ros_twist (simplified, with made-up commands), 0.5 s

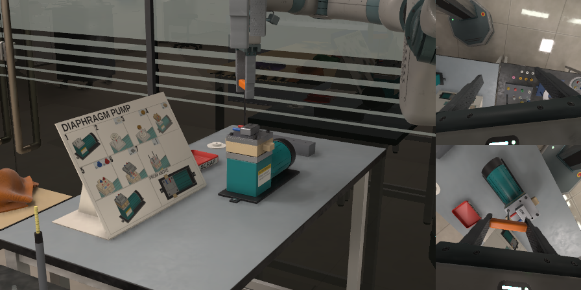R 533 -287 283, 0 0 -100, -47 88 0, 79. L 377 460 533, 0 0 -100, 0 100 0, 128. Base. Camera 205 1347 640, 23 -93 -30, -97 -24 0

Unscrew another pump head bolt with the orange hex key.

right_twist: {linear: {x: 0.001, y: 0.000, z: 0.014}, angular: {x: 0.00, y: 0.00, z: -0.73}}
right_gripper: {position: 0.069}
left_twist: {linear: {x: 0.000, y: 0.000, z: 0.000}, angular: {x: 0.00, y: 0.00, z: 0.00}}
left_gripper: {position: 0.128}
cmd_vel: {linear: {x: 0.000, y: 0.000}, angular: {z: 0.000}}
